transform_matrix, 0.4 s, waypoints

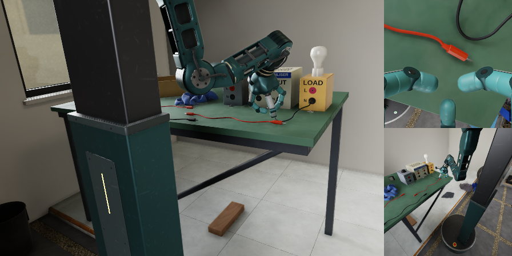R 418 -100 51, 33 -8 -94, 10 -99 12, 26, tips 0 -21 137, 19 11 137, -19 11 137. Base. Camera -436 -523 305, 70 65 -30, 66 -74 -8
matrix: 0.938 0.101 0.333 0.418 0.134 -0.988 -0.078 -0.100 0.321 0.118 -0.940 0.051; gripper: 0.026; thumb: 0.000 -0.021 0.137; index: 0.019 0.011 0.137; middle: -0.019 0.011 0.137
base: 0.000 0.000 0.000

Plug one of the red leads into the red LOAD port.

matrix: 0.960 0.101 0.263 0.429 0.120 -0.991 -0.058 -0.095 0.255 0.087 -0.963 0.043
